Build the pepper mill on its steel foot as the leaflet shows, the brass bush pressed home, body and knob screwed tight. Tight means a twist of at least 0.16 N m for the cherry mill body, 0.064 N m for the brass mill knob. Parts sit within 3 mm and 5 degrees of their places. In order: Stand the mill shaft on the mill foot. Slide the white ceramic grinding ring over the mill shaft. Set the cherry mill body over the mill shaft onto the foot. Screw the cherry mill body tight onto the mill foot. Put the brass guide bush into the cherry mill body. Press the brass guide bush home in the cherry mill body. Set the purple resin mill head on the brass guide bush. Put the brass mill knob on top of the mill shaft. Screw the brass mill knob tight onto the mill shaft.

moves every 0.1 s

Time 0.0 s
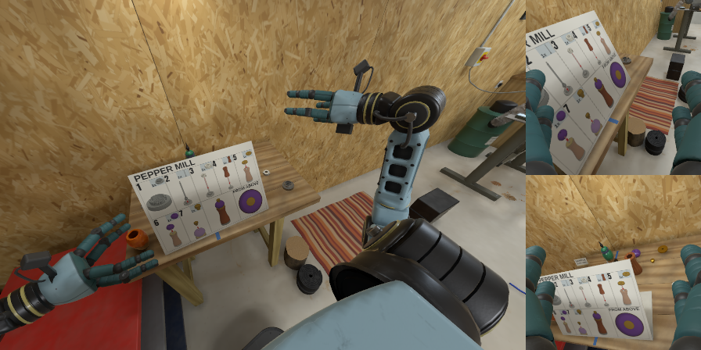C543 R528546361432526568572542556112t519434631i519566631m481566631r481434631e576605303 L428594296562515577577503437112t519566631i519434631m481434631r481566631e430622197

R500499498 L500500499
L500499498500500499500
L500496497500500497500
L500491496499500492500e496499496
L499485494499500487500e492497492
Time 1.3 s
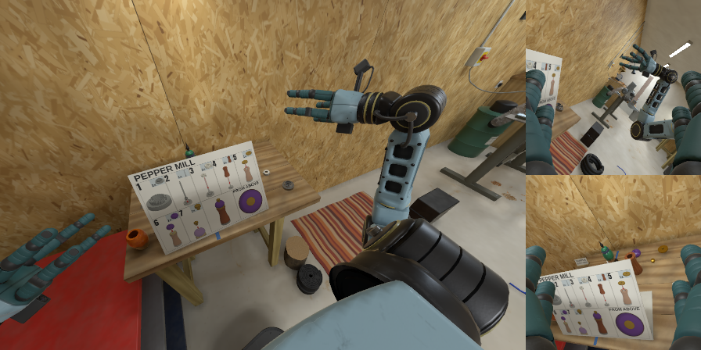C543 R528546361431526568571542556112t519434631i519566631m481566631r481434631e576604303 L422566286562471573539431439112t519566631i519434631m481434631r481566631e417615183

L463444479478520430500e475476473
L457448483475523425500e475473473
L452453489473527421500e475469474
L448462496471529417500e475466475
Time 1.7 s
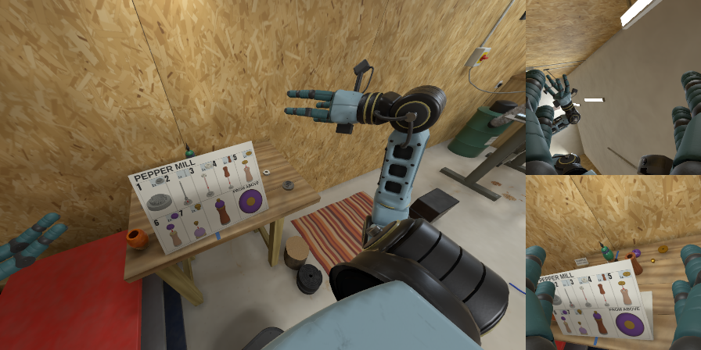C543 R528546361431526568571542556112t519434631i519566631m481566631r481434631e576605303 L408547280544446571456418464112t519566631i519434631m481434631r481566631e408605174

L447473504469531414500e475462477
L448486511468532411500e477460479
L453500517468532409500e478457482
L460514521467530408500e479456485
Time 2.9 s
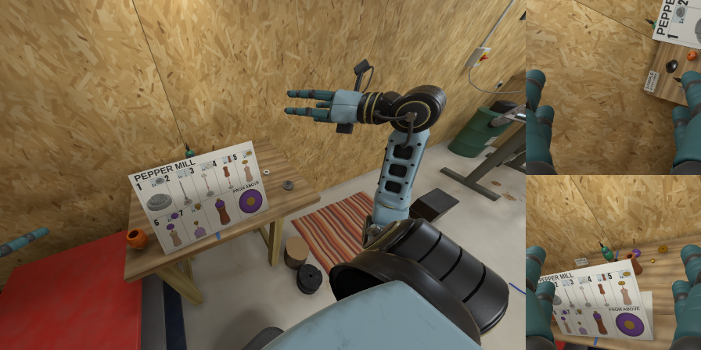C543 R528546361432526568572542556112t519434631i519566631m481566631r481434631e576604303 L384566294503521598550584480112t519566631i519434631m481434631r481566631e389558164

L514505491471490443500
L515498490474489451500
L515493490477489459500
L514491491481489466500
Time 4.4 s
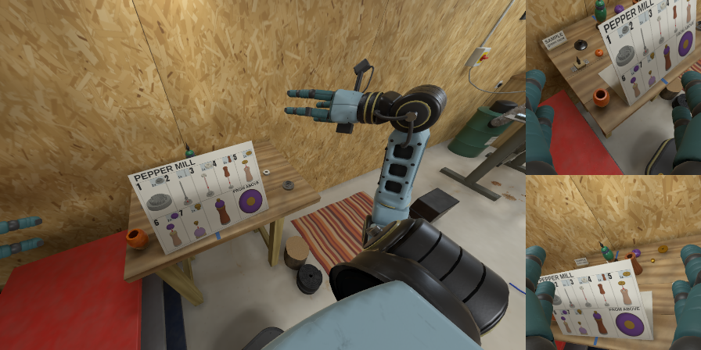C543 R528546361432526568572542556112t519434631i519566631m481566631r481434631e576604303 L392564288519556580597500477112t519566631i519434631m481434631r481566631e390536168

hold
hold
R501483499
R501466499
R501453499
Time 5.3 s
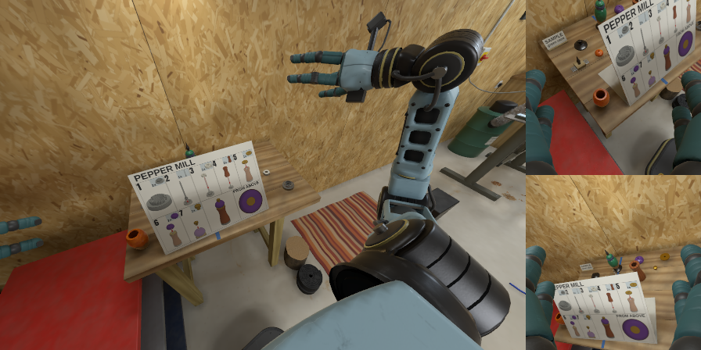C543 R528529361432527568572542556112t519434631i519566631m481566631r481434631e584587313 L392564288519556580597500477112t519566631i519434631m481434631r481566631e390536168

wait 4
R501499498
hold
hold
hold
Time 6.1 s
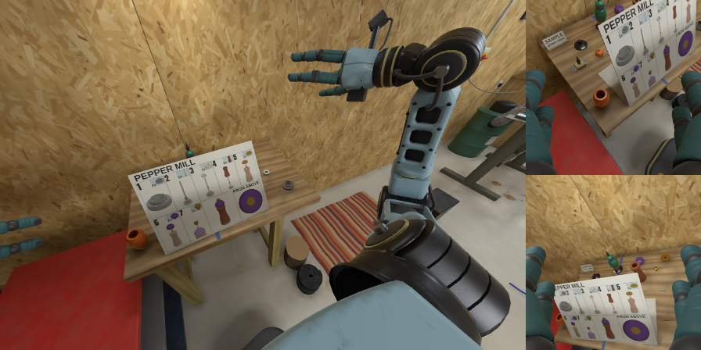C543 R528528361432526568572542556112t519434631i519566631m481566631r481434631e583588313 L392564288519556580597500477112t519566631i519434631m481434631r481566631e390536168

R500499498 Le501496500
R500494498e499495500 L501495499e501491500
R501487499e499488500 L501487499e500485500
R501480499e499481500 L501479499e500479500
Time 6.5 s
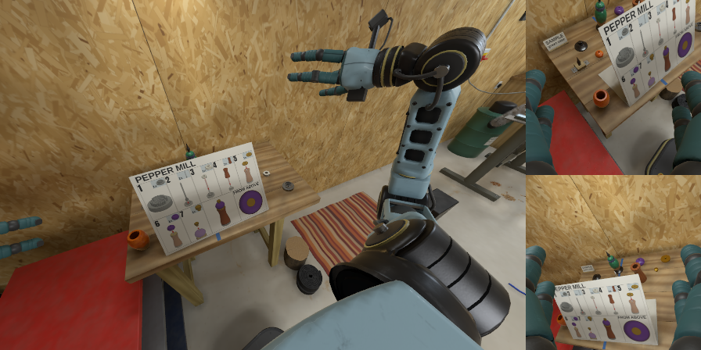C543 R528528361432526568572542556112t519434631i519566631m481566631r481434631e583588314 L392564288519556580597500477112t519566631i519434631m481434631r481566631e390536168

R501478499e499479500 L501478498e500478500
R500483498e499483500 L501483498e500482500
hold
hold
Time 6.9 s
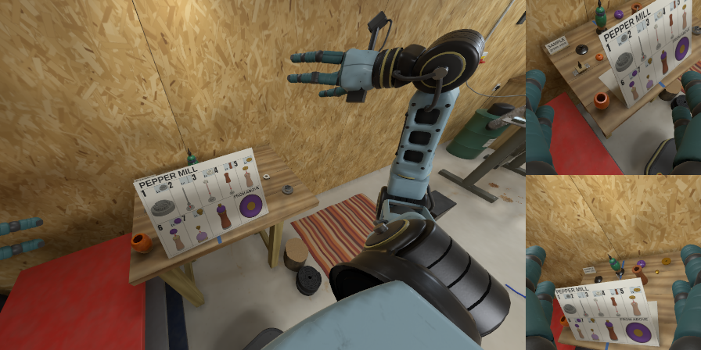C543 R528529361432526568572542556112t519434631i519566631m481566631r481434631e583588314 L392565288519556580597500477112t519566631i519434631m481434631r481566631e390536168

L500499499
R501499499
hold
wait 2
B504500496
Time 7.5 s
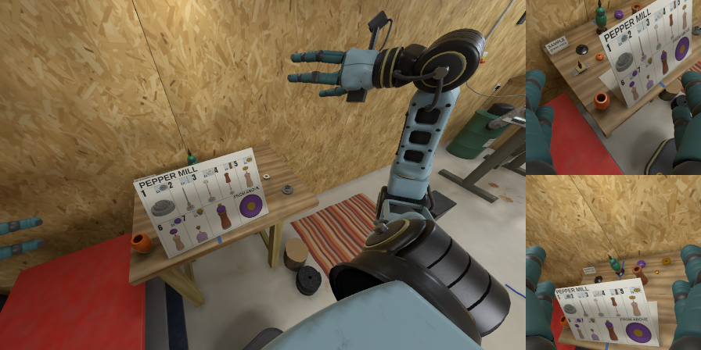C543 R528529361432526568572542556112t519434631i519566631m481566631r481434631e583588314 L392564288519556580597500477112t519566631i519434631m481434631r481566631e390536167

B512499488
B521498479
B529497471
B537496463
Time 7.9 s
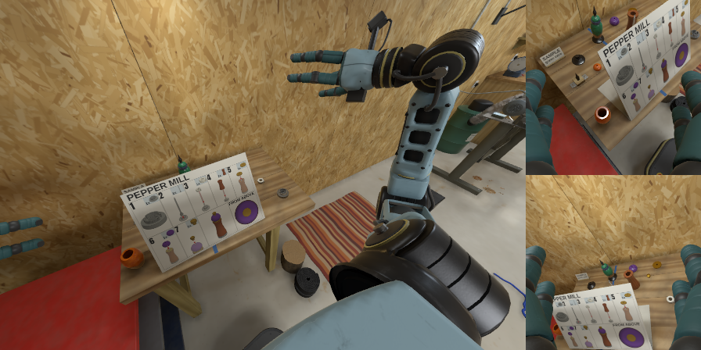C543 R528528361432526568572542556112t519434631i519566631m481566631r481434631e582588314 L392564288519556581597501477112t519566631i519434631m481434631r481566631e392536165

B544494457
B549493451
B552493447
B555493444
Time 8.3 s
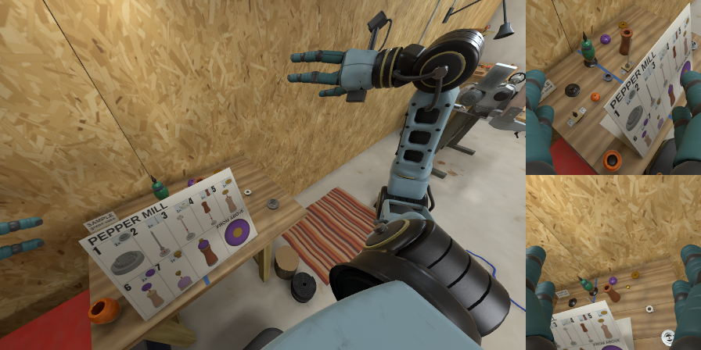C543 R528529361432526568572542556112t519434631i519566631m481566631r481434631e583588313 L392565288519556580597500477112t519566631i519434631m481434631r481566631e393536163

B556493444
B556492444
B554492446
B551493449
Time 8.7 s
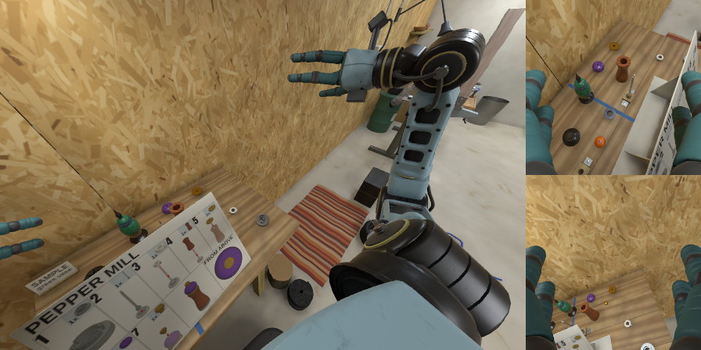C543 R528529361432526568572542556112t519434631i519566631m481566631r481434631e584588313 L393565288519556580597500477112t519566631i519434631m481434631r481566631e391536167

B546495454
B540496460
B533496467
B525497474
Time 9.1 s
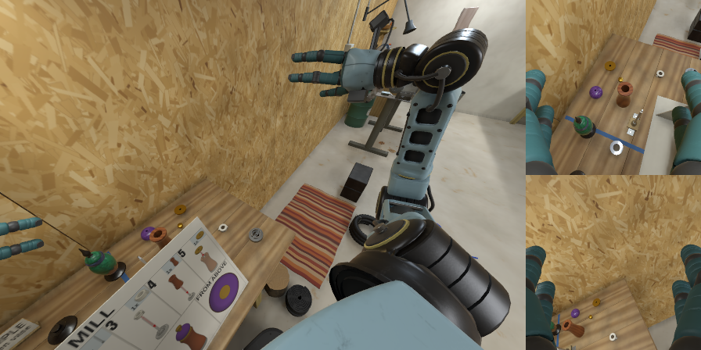C543 R529529360432526568572542556112t519434631i519566631m481566631r481434631e584588312 L393565288519556580597500477112t519566631i519434631m481434631r481566631e392536164

B516498483
B507499492
B502500498
hold
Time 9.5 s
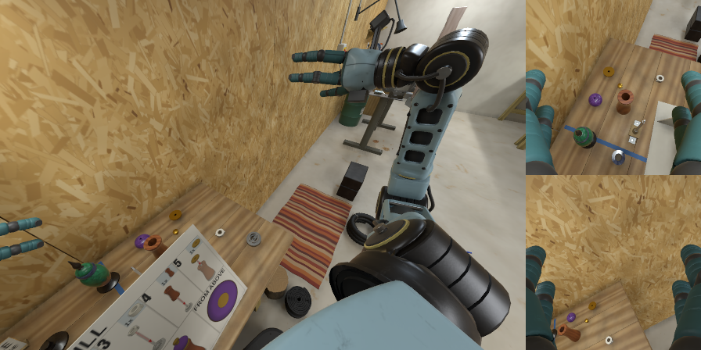C543 R529529360431526568571542556112t519434631i519566631m481566631r481434631e583588313 L393564288519556580597501477112t519566631i519434631m481434631r481566631e390536167

B502500499
B503500497
B504500496
B505500495
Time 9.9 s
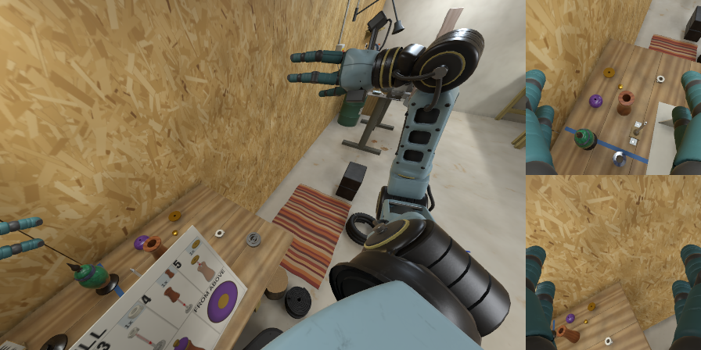C543 R528529361432526568572542556112t519434631i519566631m481566631r481434631e583588313 L392565288519556580597500477112t519566631i519434631m481434631r481566631e391535167

B506499494
B506499494
B507499493
B508499492
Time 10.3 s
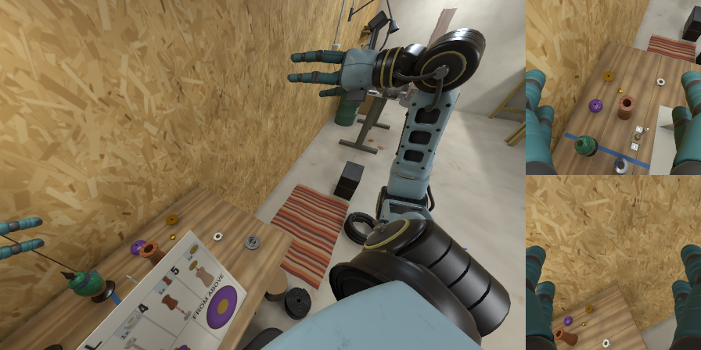C543 R528529361432526568572542556112t519434631i519566631m481566631r481434631e583588314 L392564288519556581597500477112t519566631i519434631m481434631r481566631e390536167

B508499492
B509500491
B510500491
B510499490
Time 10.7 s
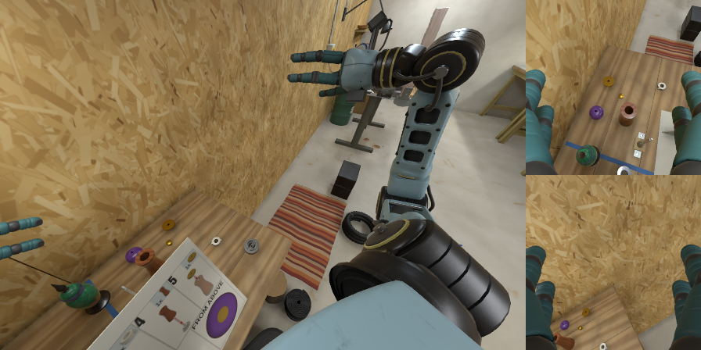C543 R528529361432526568572542556112t519434631i519566631m481566631r481434631e583588313 L392565288519556580597500477112t519566631i519434631m481434631r481566631e391536167

B510499490
B510499490
B510499489
B511499489
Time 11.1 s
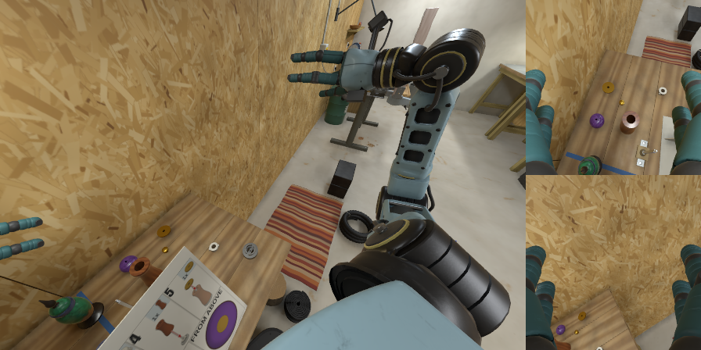C543 R528529361432526568572542556112t519434631i519566631m481566631r481434631e583588313 L392564288519556580597500477112t519566631i519434631m481434631r481566631e391536166

B511499489
B511499490
B510499490
B510499490
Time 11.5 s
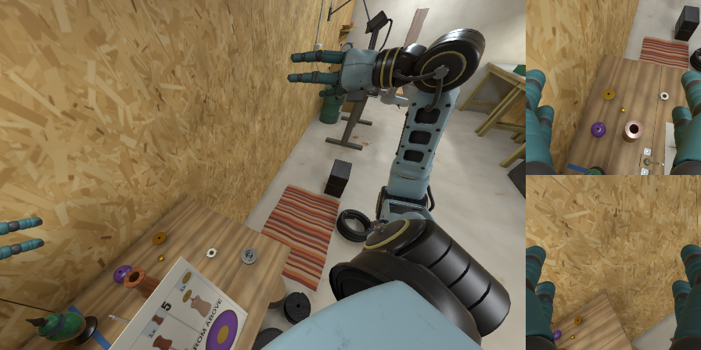C543 R528529361432526568572542556112t519434631i519566631m481566631r481434631e583588313 L392565288519556580597500477112t519566631i519434631m481434631r481566631e391536166

B510499490
B510499490
B509499491
B508499492
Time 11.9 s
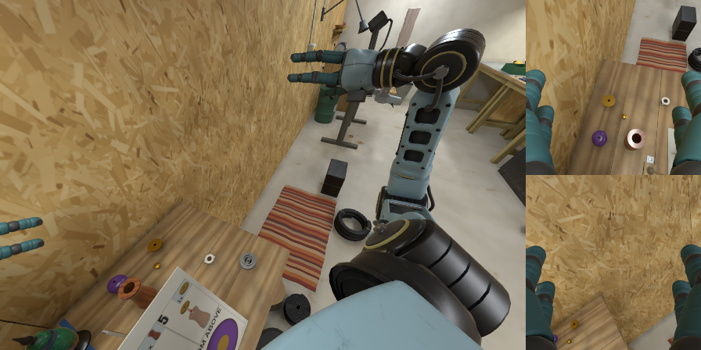C543 R528529361432526568572542556112t519434631i519566631m481566631r481434631e583588313 L392565288519556580597500477112t519566631i519434631m481434631r481566631e391536167

B508499492
B507500493
B506500494
B506499494
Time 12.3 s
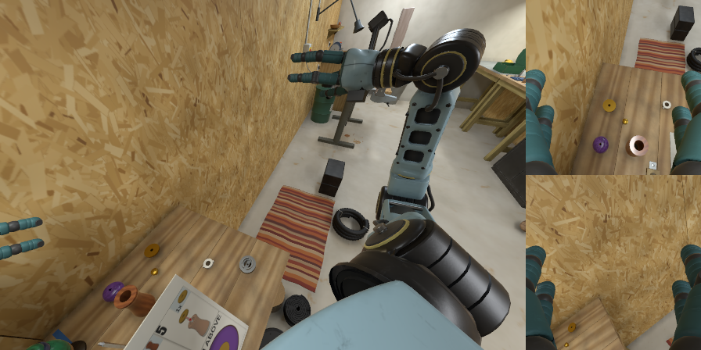C543 R528529361432526568572542556112t519434631i519566631m481566631r481434631e583588313 L392565288519556580597500477112t519566631i519434631m481434631r481566631e391536167

B505499495
B504500496
B503500497
B502500498
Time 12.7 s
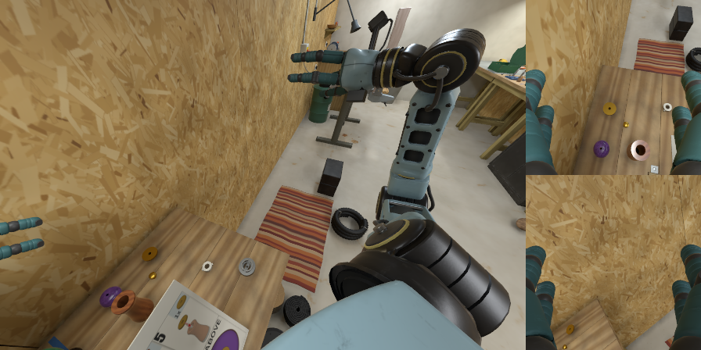C543 R528529361432526568572542556112t519434631i519566631m481566631r481434631e583588313 L392565288519556580597500477112t519566631i519434631m481434631r481566631e390536167

hold
B501500499
hold
hold
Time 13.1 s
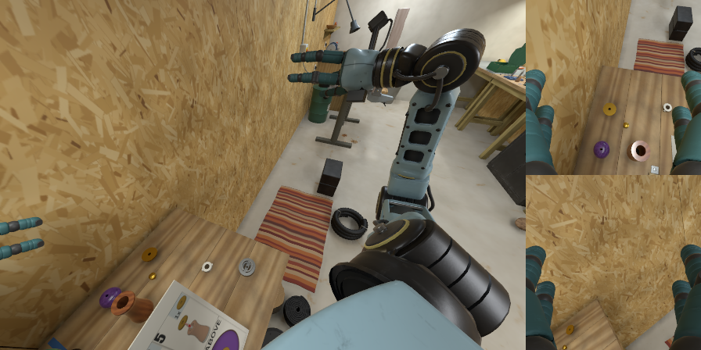C543 R528529361432526568572542556112t519434631i519566631m481566631r481434631e583588314 L392564288519556580597500477112t519566631i519434631m481434631r481566631e390536168

hold
hold
hold
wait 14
L497510491496499503500t500498500i500502500m500502500r500498500
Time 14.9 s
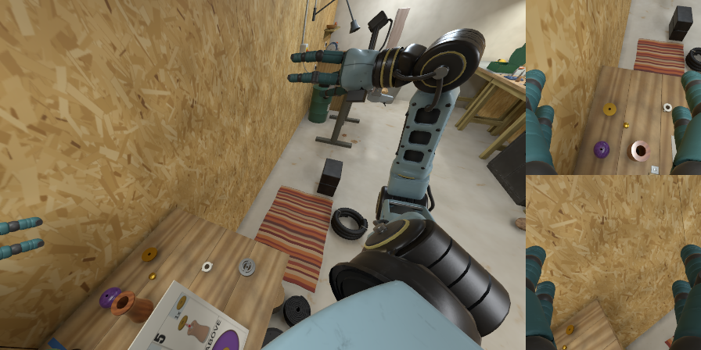C543 R528529361432526568572542556112t519434631i519566631m481566631r481434631e583588314 L392565288519556580597500477112t519566631i519434631m481434631r481566631e390536168

L493522482493497507500t500488500i500512500m500512500r500488500
L490535471490496509500t500488500i500512500e505516483
L491542464490496508500t500489500i500511500m500511500r500489500e511508478
L496544457494498503500t500489500i500511500m500511500r500489500e523489472
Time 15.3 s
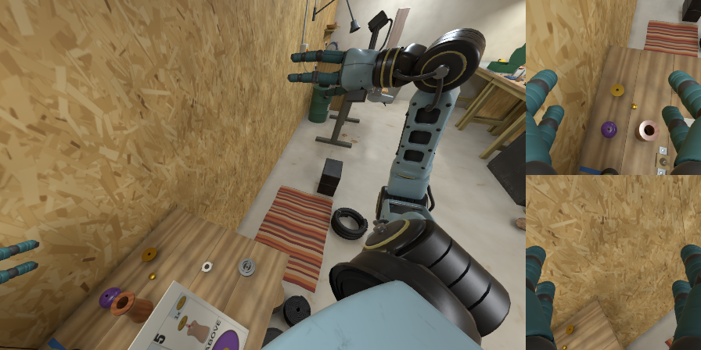C543 R528529361431526568571542556112t519434631i519566631m481566631r481434631e583588313 L389575280511565575598506480093t519554631i519445631m481445631r481555631e392539163

L501543451498500498500t500489500i500511500m500511500r500489500
L507540447504501492500t500489500i500511500m500511500r500489500
L512538445507503488500t500489500i500511500m500511500r500489500
L517537447508505486500t500489500i500511500m500511500r500489500
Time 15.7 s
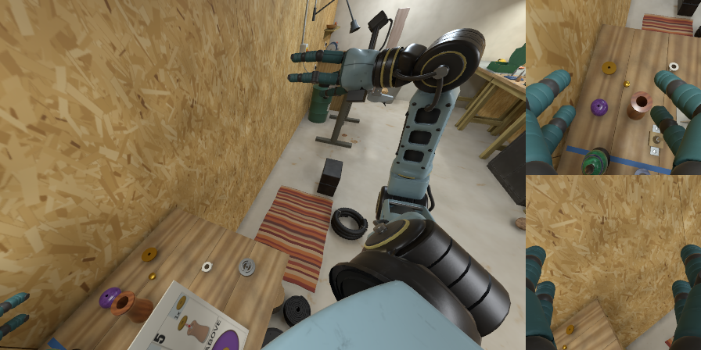C543 R528529361431526568571542556112t519434631i519566631m481566631r481434631e583588314 L391589264516562576598501479068t519541631i519457631m481457631r481543631e403535150

L520537450507507486500t500489500i500511500m500511500r500489500e529523468
L522540455503508490500t500488500i500511500m500511500r500489500e522520478
L524544461498510495500t500488500i500512500m500512500r500488500
L525549468494510501500t500494500i500512500m500512500r500488500
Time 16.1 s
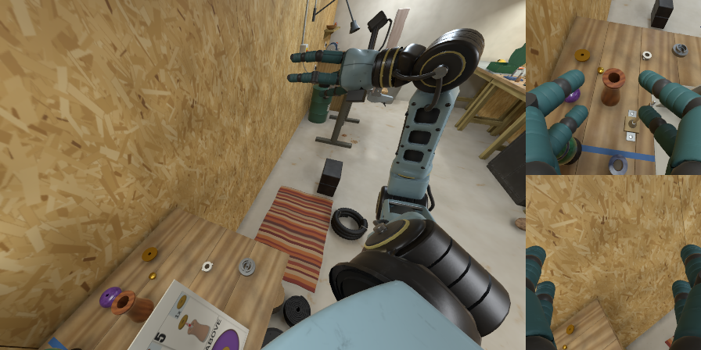C543 R528529361431526568571542556112t519434631i519566631m481566631r481434631e583588314 L398603249530555578595490471042t519527632i519469632m481469632r481531632e412542142

L526553475493509505500t500495499i500506499m500506499r500494499
L528556484496507507500t500498499
L529556492500505506500t500493498i500507498m500507498r500493498
L528551498504503505500t500500501i500501500m500501500r500499500
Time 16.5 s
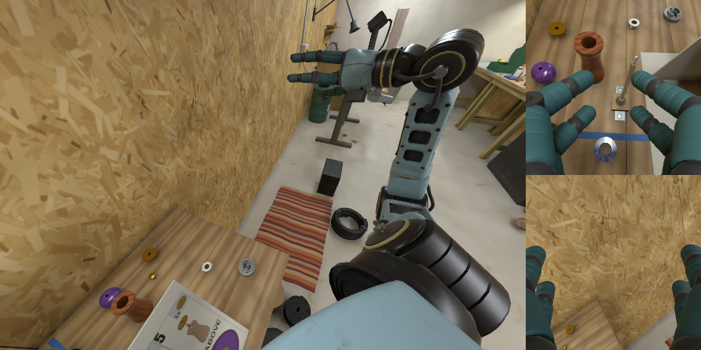C543 R528529361432526568572542556112t519434631i519566631m481566631r481434631e583588314 L407622242533560573593495463030t519522630i519476631m481476631r481524631e409544143

L524543501506501504500t500495499i500509498m500509498r500491498
L516528501t500502501i500500501m500500501r500500501
Li500499501
L503505499i500497501m500497501r500503501
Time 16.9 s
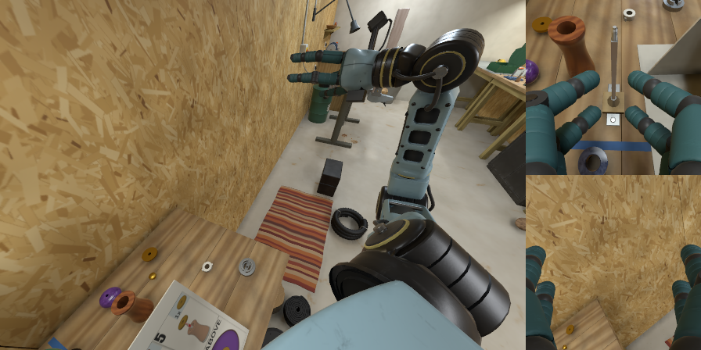C543 R528529361432526568572542556112t519434631i519566631m481566631r481434631e583588314 L413633243531557576592500462025t519521631i519480631m481480631r481520631e406551144

hold
hold
hold
L503503507t500495500i500505500m500505500r500495500
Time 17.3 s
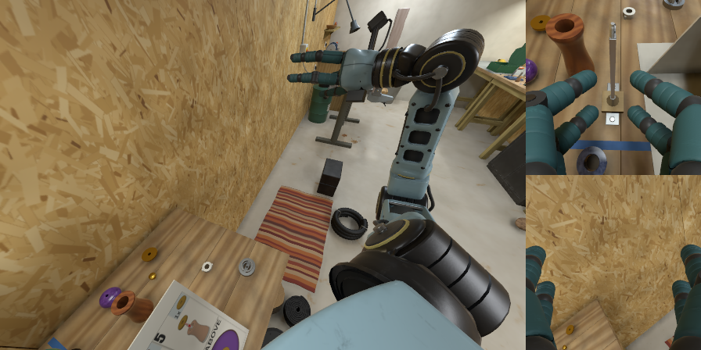C543 R528529361432526568572542556112t519434631i519566631m481566631r481434631e583588314 L413633243531557576592500462027t519522631i519478631m481478631r481522631e406551145

L506507515500501500500
L509511523t500495500
L510513526500501499500t500497499i500505499m500505499r500495499
L510512524500501500500t500491496i500513495m500513495r500487495
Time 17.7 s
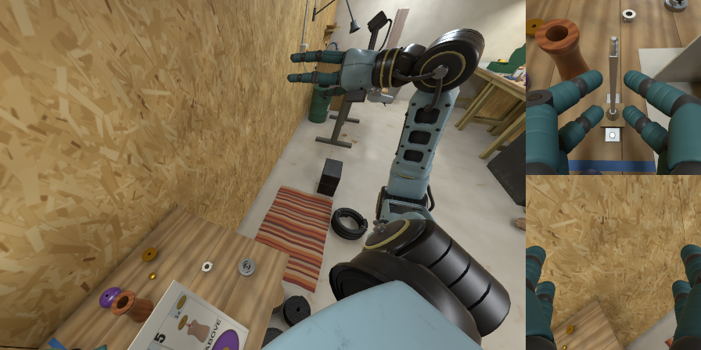C543 R528529361432526568572542556112t519434631i519566631m481566631r481434631e583588314 L416637251533557575592499461016t519516631i519484631m481484631r481516631e399555150

L509510519t500499500i500501500m500501500r500499500
L506506511t500502501
L504503505
Lt500502501
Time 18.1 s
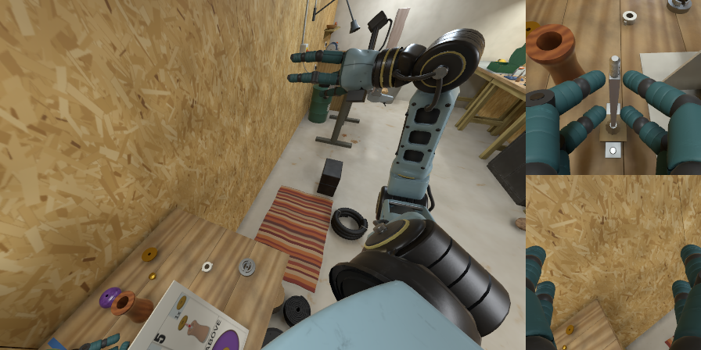C543 R528529361432526568572542556112t519434631i519566631m481566631r481434631e583588314 L418639255533557575592500460015t519516631i519485631m481485631r481515631e395558155

L501500499t500496501i500503501m500503501r500497501
Lt500495500
Lt500494500i500505500m500504500r500495500
Lt500494500i500505500m500505500r500495500
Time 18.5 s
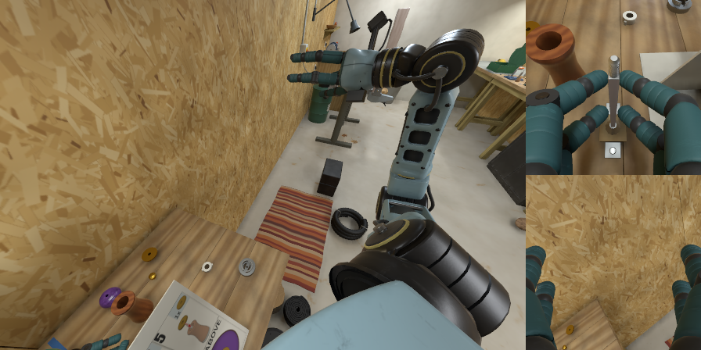C543 R528529361432526568572542556112t519434631i519566631m481566631r481434631e583588314 L418639255533557575592500460006t519511631i519489631m481488631r481511631e395558155

Lt500494500i500506500m500506500r500494500
Lt500494500i500505500r500495500
Li500505500m500500499r500500499
Lt500492496i500511494m500513494r500487494
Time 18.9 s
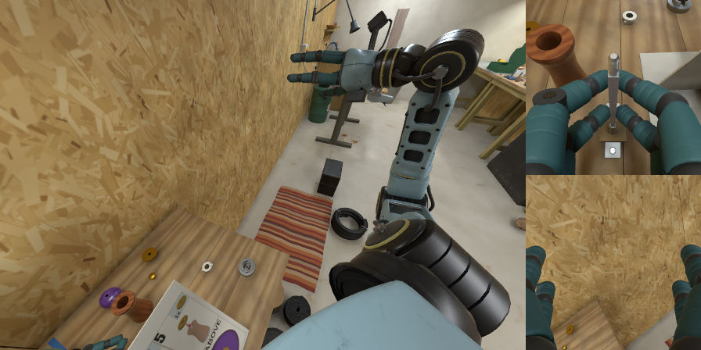C543 R528529361432526568572542556112t519434631i519566631m481566631r481434631e583588314 L418639255533557575592500460000t519506632i519492632m481490632r481510632e395558155

Lt500489493i500517490m500519490r500481490
Lt500496497i500507496m500509496r500491496
Lt500499499i500503498m500505498r500495498
Lt500500499i500502498
Lt500499499
L501497499i500503499
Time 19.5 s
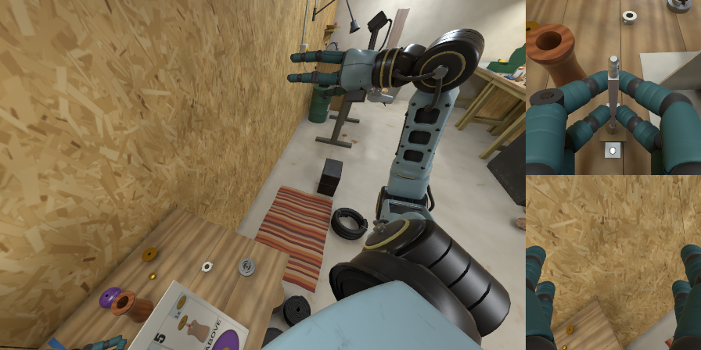C543 R528529361432526568572542556112t519434631i519566631m481566631r481434631e583588314 L418639255533557575592500460000t519506630i519493630m481491631r481509631e395558155

L501492499
L502487501500501500500
L504484503500504500500i500503499
L507483507500507500500
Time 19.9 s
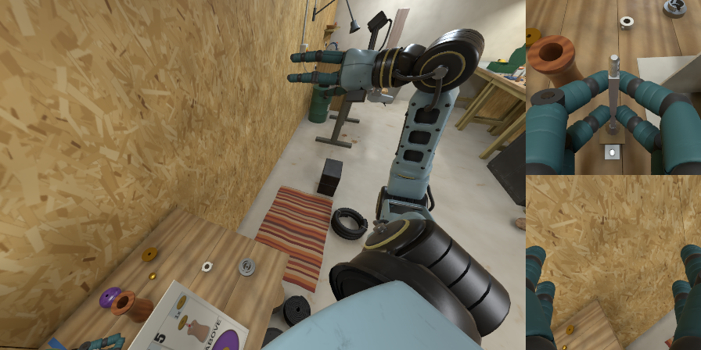C543 R528529361432526568572542556112t519434631i519566631m481566631r481434631e583588314 L419635255534558574591500458000t519506630i519493630m481491631r481509631e395556155

L511482512500510499500
L517484518500513499500
L522487524500517499500
L528492530500520500500
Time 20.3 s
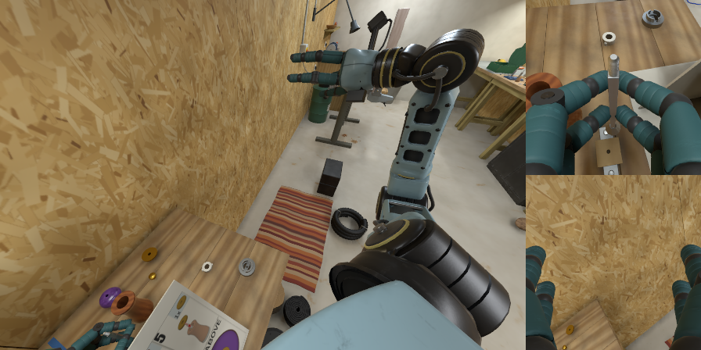C543 R528529361432526568572542556112t519434631i519566631m481566631r481434631e583588314 L425630262547557567583499444000t519506630i519493630m481491631r481509631e392557159

L534498534500522500500
L539502538500523500500e476527556
L543503541500523500500e479527566
L545503543500523501500e483523572
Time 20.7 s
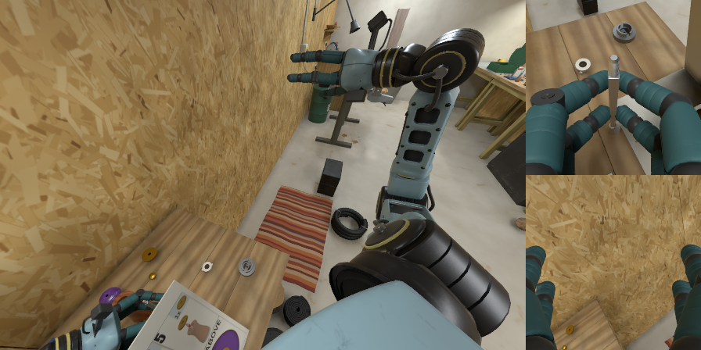C543 R528529361432526568572542556112t519434631i519566631m481566631r481434631e583588314 L439631275563557552564498423000t519506630i519493630m481491631r481509631e384567177

L547502544500522502500e490520577
L549501544500522502500
L549501544500522502500
L550500542500523501500
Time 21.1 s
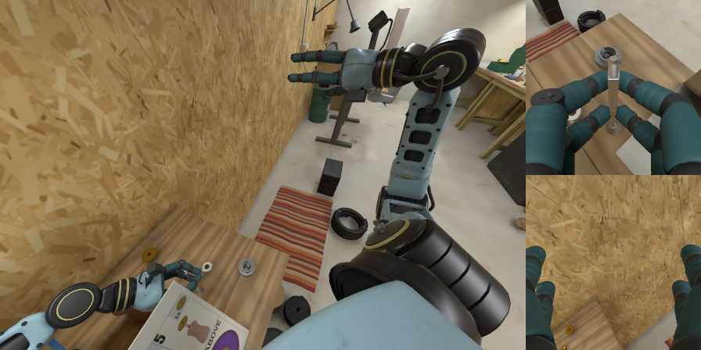C543 R528529361432526568572542556112t519434631i519566631m481566631r481434631e583588313 L456632290574559533541499409000t519506630i519493630m481491631r481509631e383574203

L551500540500523501500t500497500i500504499
L552499536501522500500e529513572
L552498531501521499500e534511566
L548498525502519499500t500498499i500504498e535509556
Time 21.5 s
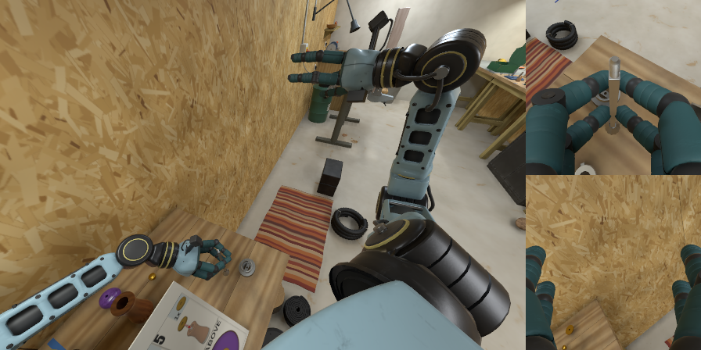C543 R528529361432526568572542556112t519434631i519566631m481566631r481434631e583588313 L473632302580558512515499401000t519506631i519493631m481491631r481509631e391579228

L542498518501516499500
L534498512501512499500
L527498508501509499500i500503498
L518498504501506499500
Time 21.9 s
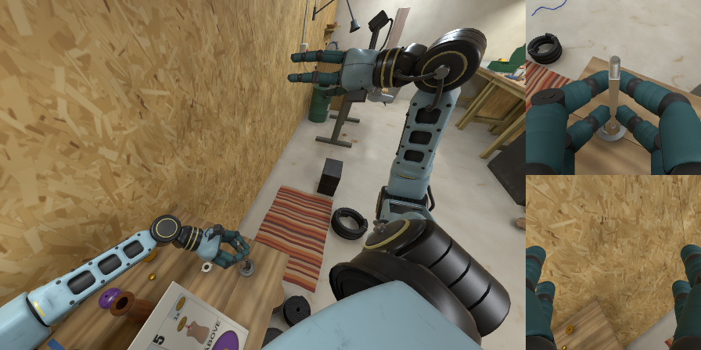C543 R528529360432526568572542556112t519434631i519566631m481566631r481434631e583588313 L485632306582557500500499400000t519506631i519493630m481491631r481509631e401581241

L510499501
hold
hold
L500499498
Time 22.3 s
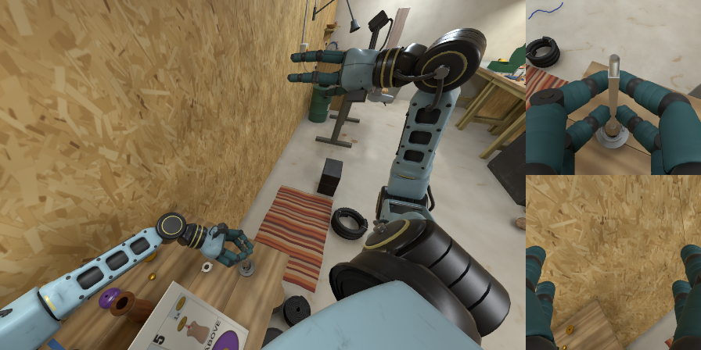C543 R528529360432526568572542556112t519434631i519566631m481566631r481434631e583588313 L487631306582557499499500400000t519506631i519492630m481491631r481509631e404582243

hold
hold
hold
hold
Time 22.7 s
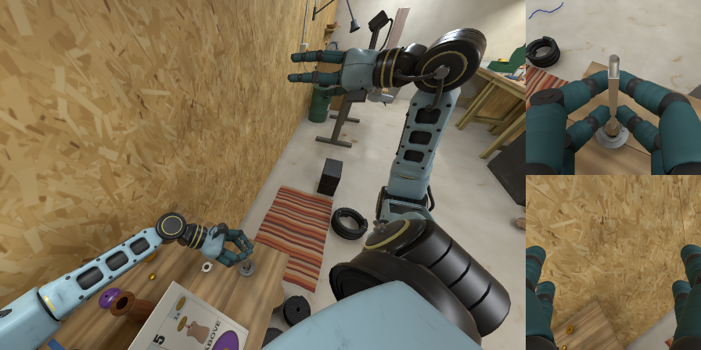C543 R528529361432526568572542556112t519434631i519566631m481566631r481434631e583588313 L487631306582557499499500400000t519506631i519492630m481491631r481509631e404582242

L499499498
hold
hold
hold
L500502499
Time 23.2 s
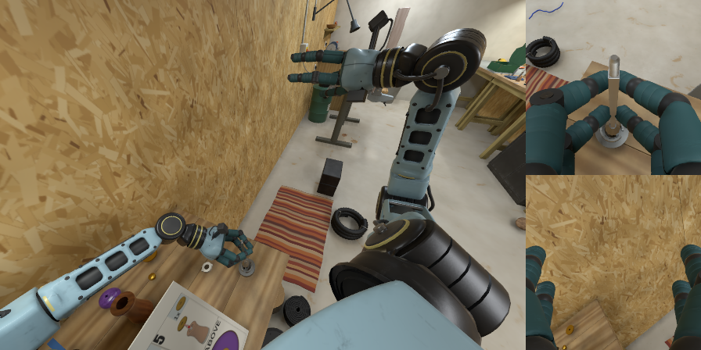C543 R528529361432526568572542556112t519434631i519566631m481566631r481434631e583588313 L487631306582557499499500400000t519506631i519492630m481491631r481509631e403582242

L500505499
L500508499
L500508499
L500508499i500504499
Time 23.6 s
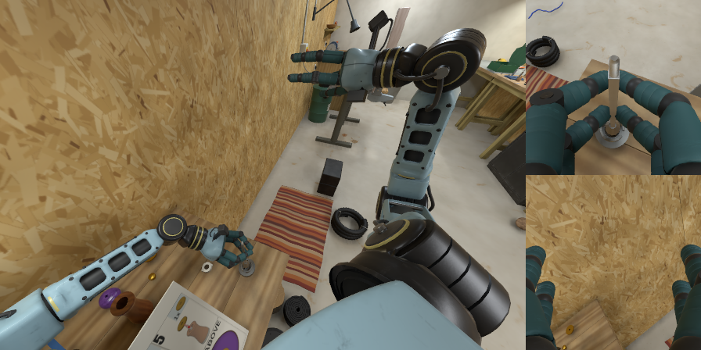C543 R528529361432526568572542556112t519434631i519566631m481566631r481434631e583588313 L487634306582557499499500400000t519506631i519492630m481491631r481509631e404583242

L500508499
L500508498
L500509499
L500509499
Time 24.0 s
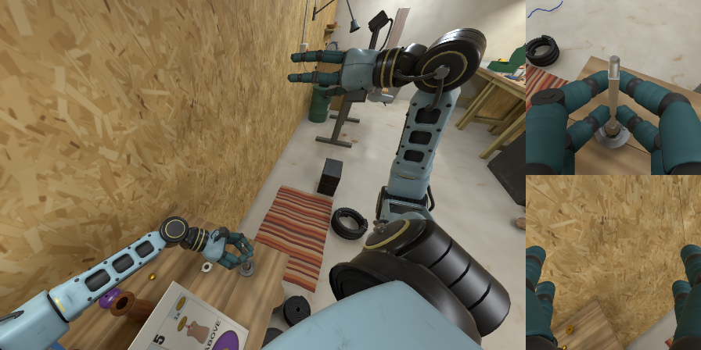C543 R528529361432526568572542556112t519434631i519566631m481566631r481434631e583588313 L487637306582557499499500400000t519506631i519493631m481491631r481509631e405585242

L500509499
L500509498
L500509498
L500506498
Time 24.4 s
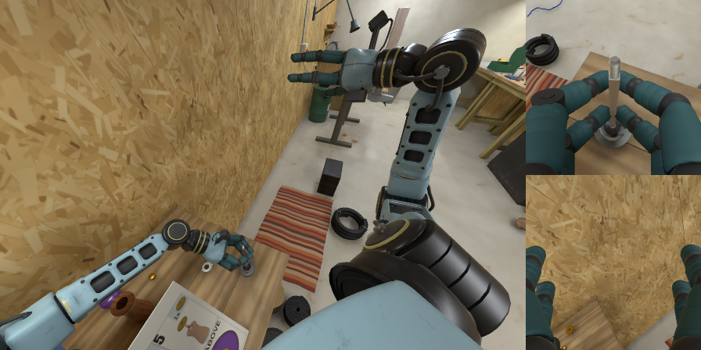C543 R528529361432526568572542556112t519434631i519566631m481566631r481434631e583588313 L487640306582557499499500400000t519506631i519493631m481491631r481509631e407587242

hold
Li500503498
hold
hold
R500483498 Lt500500499i500502499m500504498r500496498
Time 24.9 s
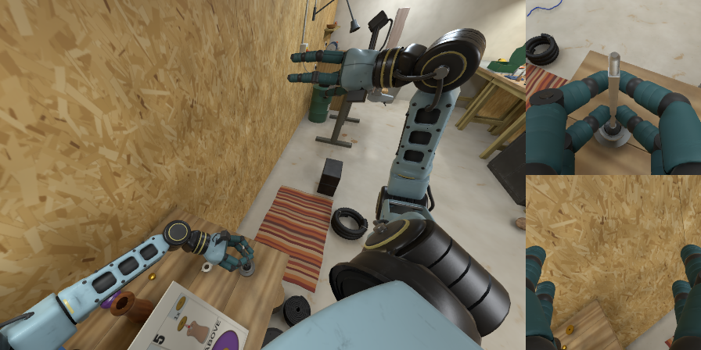C543 R528529361431526568571542556112t519434631i519566631m481566631r481434631e583588313 L487641307582557499499500400000t519506631i519492630m481491631r481509631e407587242

R500466498 Lt500506500i500496500m500498499r500502499
R500448498 Lt500512501i500490501m500492500r500508500
R500439498 Lt500512501i500489501m500491500r500510500
R500433497 Lm500492500
